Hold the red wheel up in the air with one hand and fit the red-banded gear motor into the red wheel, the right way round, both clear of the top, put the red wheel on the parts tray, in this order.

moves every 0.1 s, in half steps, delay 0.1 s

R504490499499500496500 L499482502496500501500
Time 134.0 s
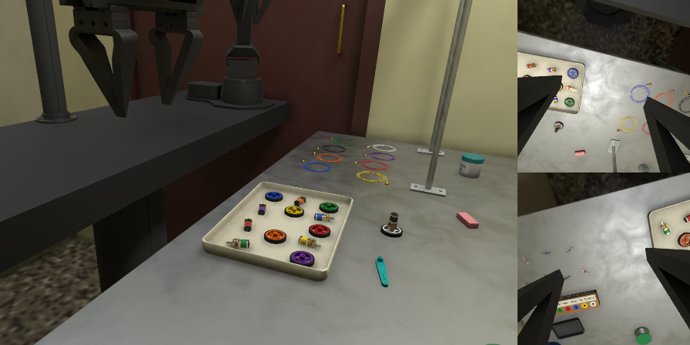C520 R473518341499600500541501591066 L496495440500600502542499591066

R511494506499506496500 L507486505
R525498513500514494460 L516490510493502502460
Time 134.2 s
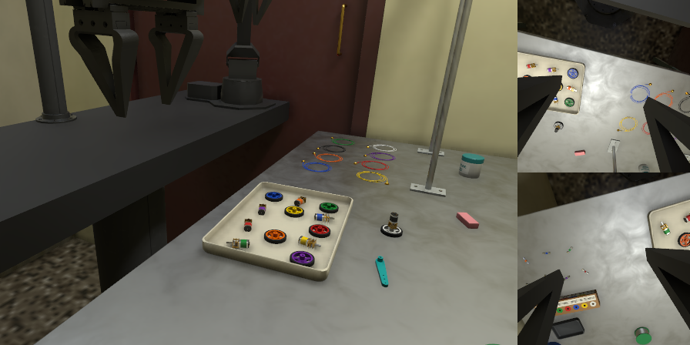C520 R473518341499600500542501591066 L496495440500600502542499591066

R549518535500532494460 L539514523494502504460
R574542559500554494487 L565540537493502506460
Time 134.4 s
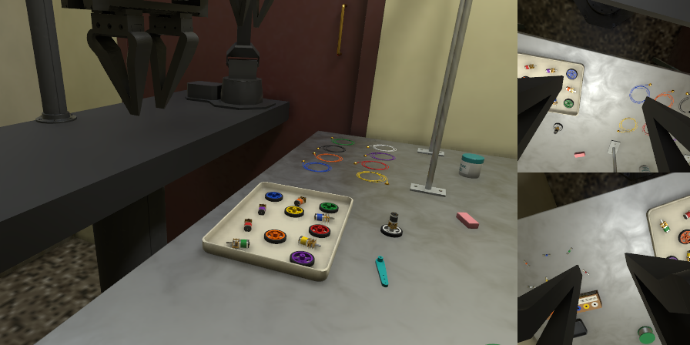C520 R477520343499600500553501585023 L499499441498600503544498590024

R589564583500572494500 L583566554495502507490
R591580599502580494500 L587588566497500508500
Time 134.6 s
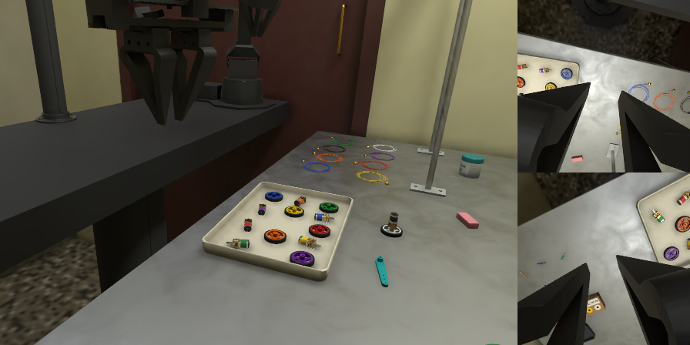C520 R483527350499600500571501570023 L506507446496600503545499589023

R584590607502582494500 L577596579499498508500
R575594610502582494500 L567598590497498509500
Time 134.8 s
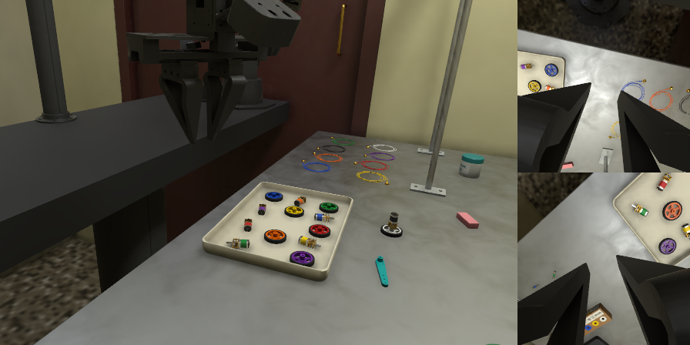C520 R488533356499600500583501556023 L511514450494600505545498589023

R563598613502580494500 L557596602497498509500
R554600615502578494500 L549592610495496509500
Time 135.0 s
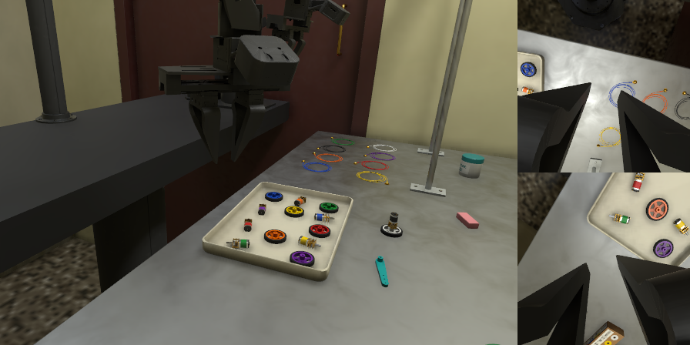C520 R493542365500600500594500533023 L516524458491599506545499589023

R543588603502566494500 L537588616497496508500
R531566584502550494500 L525582618495494507500
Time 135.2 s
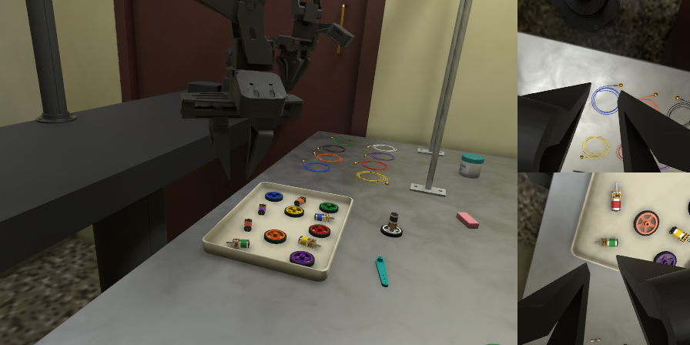C520 R495551373500600500599500512023 L520533468488599506544500590023

R522538555502530494500 L514566603496496505500
L506546577495496502500
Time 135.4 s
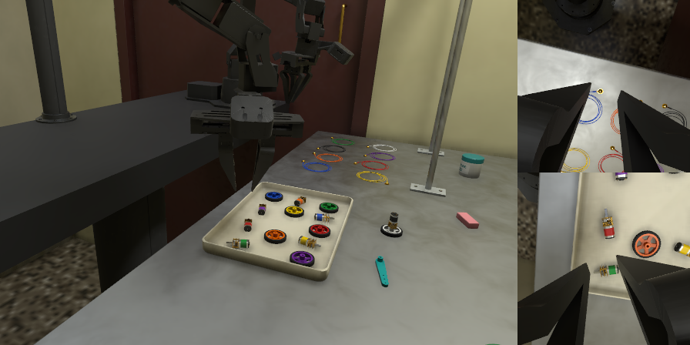C520 R496556379500600500600500501023 L521540478486599507543500590023

R516498514 L501522545
R514490507502502494500 L499504519
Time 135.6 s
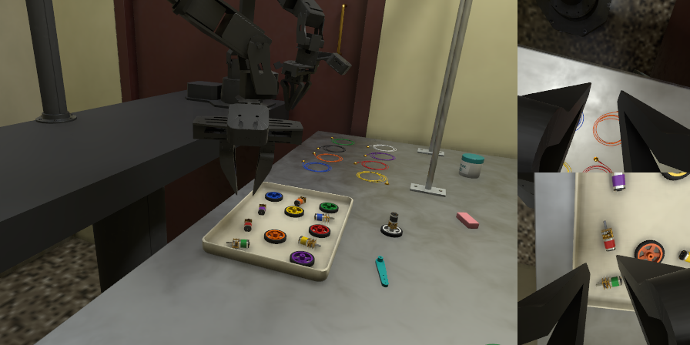C520 R497557380500600500600500499023 L521544483485599507542500591023

hold
hold
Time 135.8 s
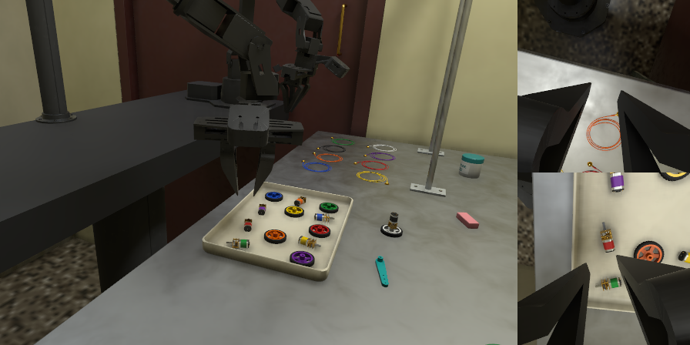C520 R497557380500600500600500498023 L521545484485599507542500591023

hold
R512496502
R515506501502502494500
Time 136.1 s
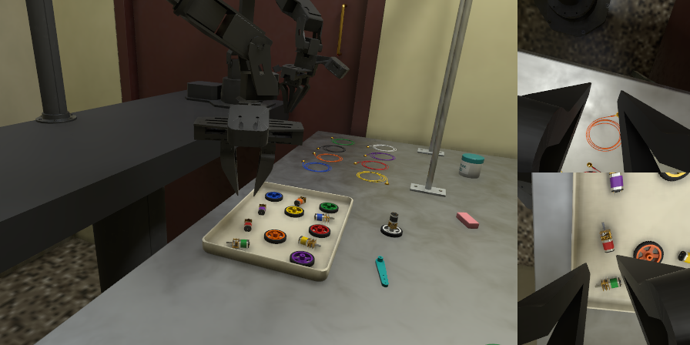C520 R497557380500600500600500498023 L521545484485599507542500591023

R517528500501504496500
R520548499
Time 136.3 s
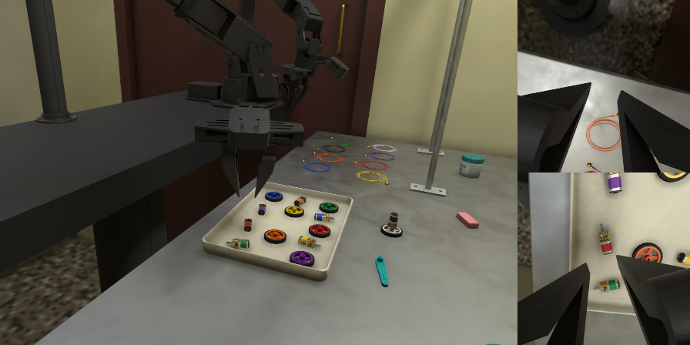C520 R498559380501600500600499498023 L521545484485599507542500591023

R515556499501504498500
R511548498
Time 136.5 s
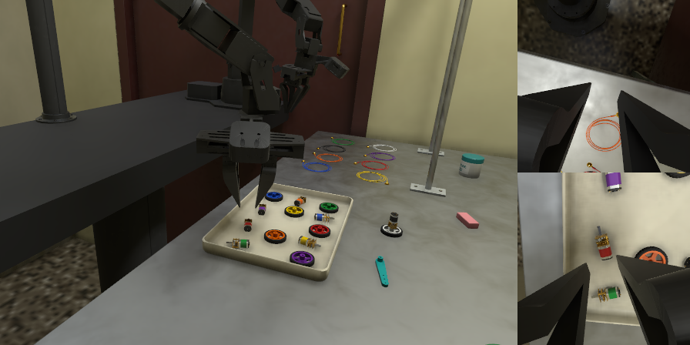C520 R498566379500600500600500497023 L521545484485599507542500591023

R511532500
R507518498501502498500
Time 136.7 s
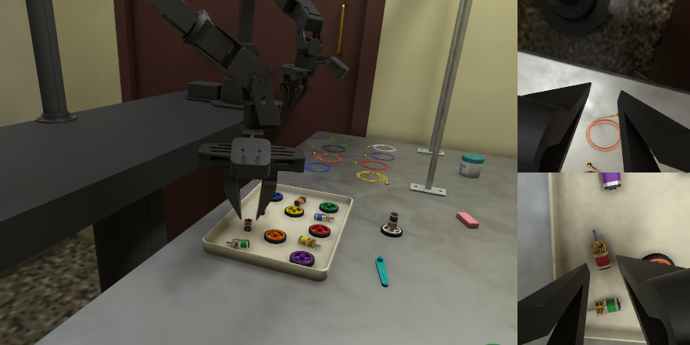C520 R499569380501600500600499497023 L521545484485599507542500591023

hold
hold
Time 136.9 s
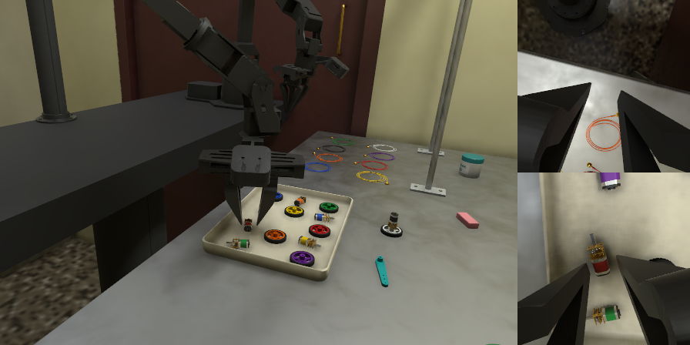C520 R498570379500600500600500497023 L521545484485599507542500591023

hold
hold
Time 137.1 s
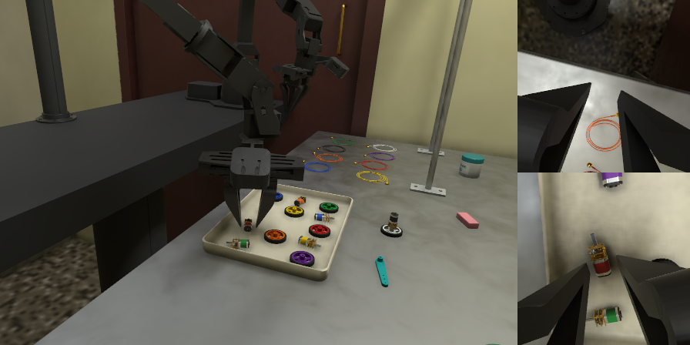C520 R498570379500600500600500497023 L521545484485599507542500591023

R506496502
R505498504499500496500
R504500506
R502500507497500497477
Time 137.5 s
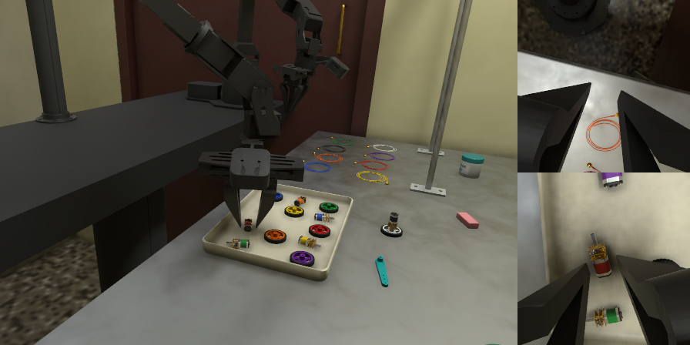C520 R498570379501600499600499496023 L521545484485599507542500591023

R500500506
hold
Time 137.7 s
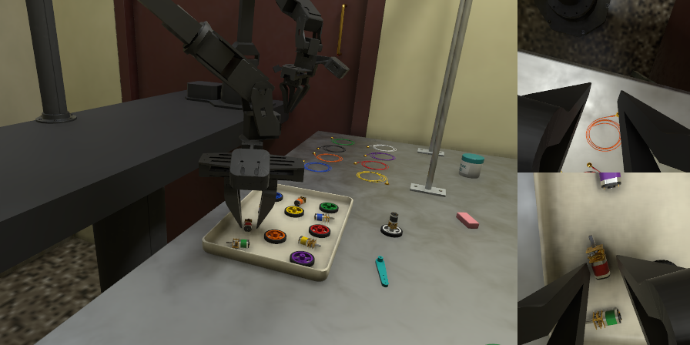C520 R498571380501600498600499496011 L521545484485599507542500591023

hold
hold
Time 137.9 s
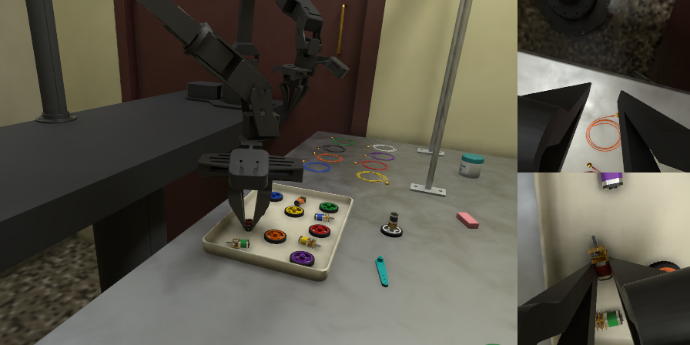C520 R498571380501600498600499496010 L521545484485599507542500591023

hold
R502494505501498498500
R508478507502498494500
R513460511503498492500
R516436514503500491500
R519416524503504492500
R533420555505518493500
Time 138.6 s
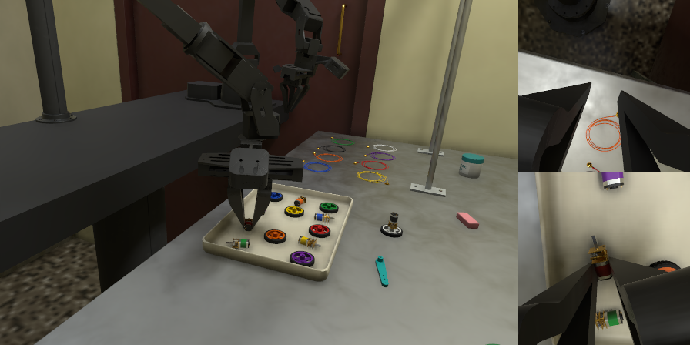C520 R498569380500600498600499496010 L521545484485599507542500591023

R547440594504532495500
R554460637503546497500
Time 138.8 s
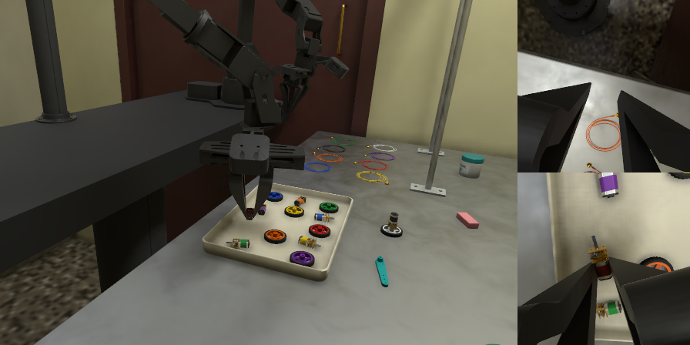C520 R500564383501600499599499490010 L521545484485599507542500591023

R547482668503552499500
R535486683501558496500
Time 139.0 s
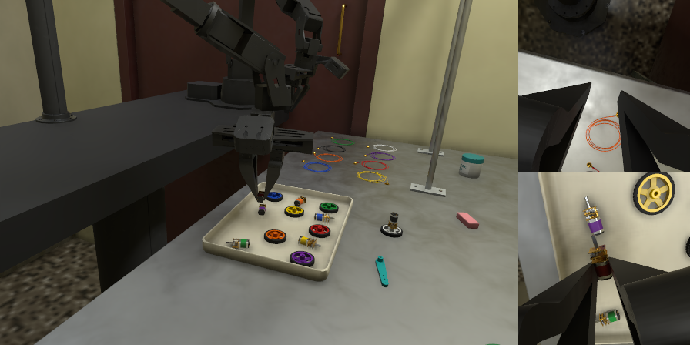C520 R505562394501600499597499475010 L521545484485599507542500591023

R522486685502558494500
R507498667502554494500
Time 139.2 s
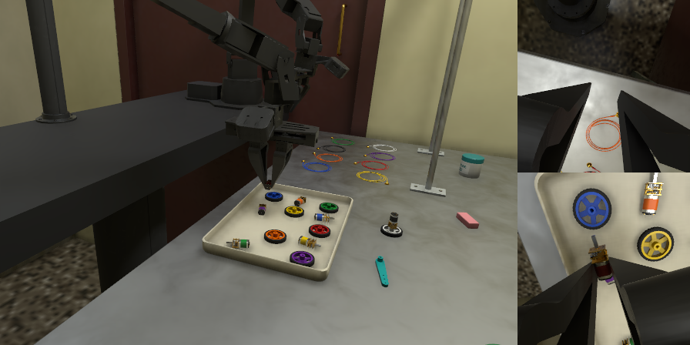C520 R507562408501600498590498457010 L521545484485599507542500591023

R497512637502546494500
R495530590501530496500
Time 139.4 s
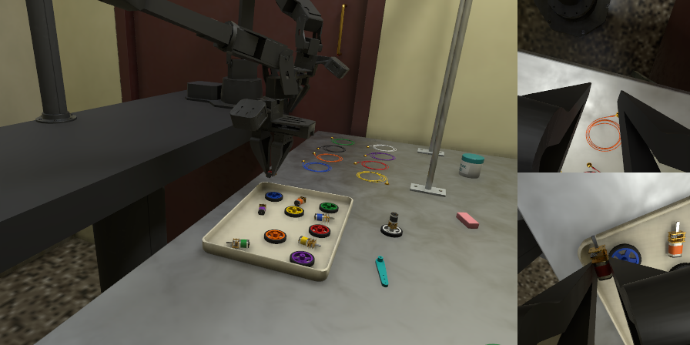C520 R507563422501600498582498443010 L521545484485599507542500591023

R497538548
R506530519
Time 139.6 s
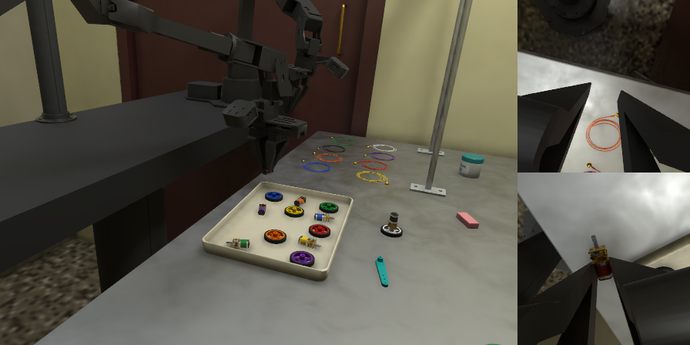C520 R505569430501600497577498437010 L521545484485599507542500591023

R511512506
R513496505504502495500
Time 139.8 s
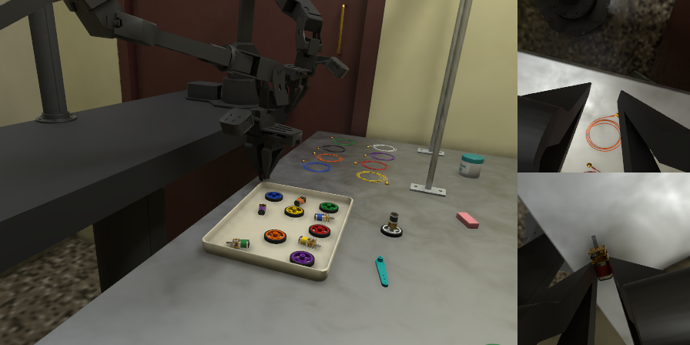C520 R505572430500600497577498436010 L521545484485599507542500591023

hold
R511486504
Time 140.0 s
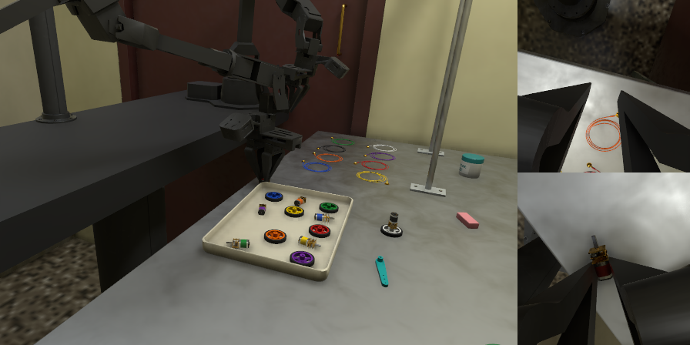C520 R505572430501600497577498436010 L521545484485599507542500591023

hold
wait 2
R511484504503502497512
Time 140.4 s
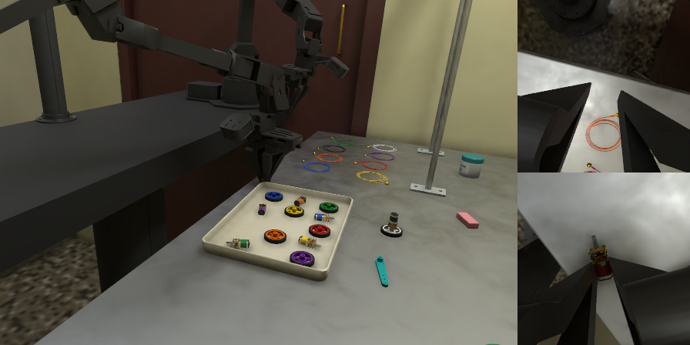C520 R505572430501600498577498436010 L521545484485599507542500591023

hold
hold
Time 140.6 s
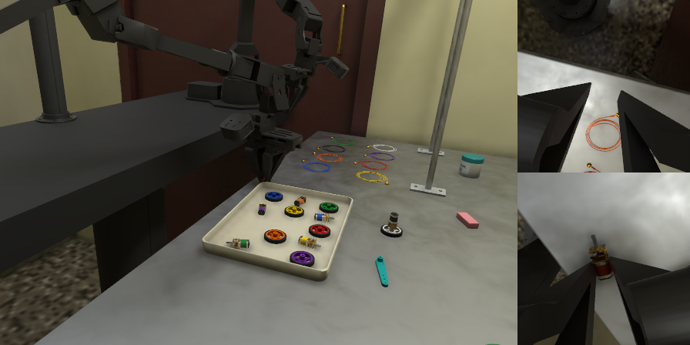C520 R505572430501600498577498436022 L521545484485599507542500591023

hold
R509478505
R512450507505502493500 L502484494
